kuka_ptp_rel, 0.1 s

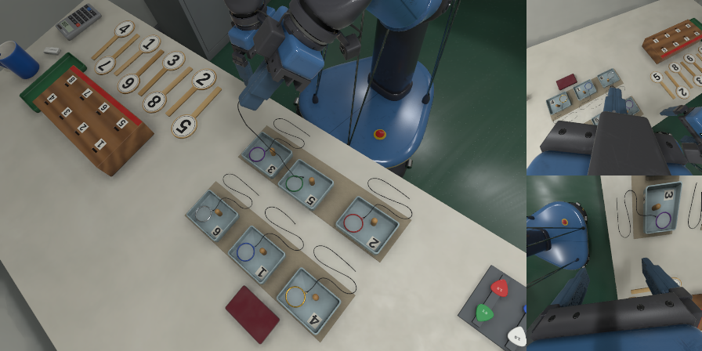R joints -36 19 97 1 -112 113, 452 65 134, 3 5 -100, 97 24 4, 94. L joints 15 14 126 27 -97 -31, 576 248 309, 69 -27 -67, -45 -88 -10, 0. Torso joints 702. Camera 686 550 699, -11 -44 -89, -77 61 -20

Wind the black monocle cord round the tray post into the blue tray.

L: GRIP(0.3)
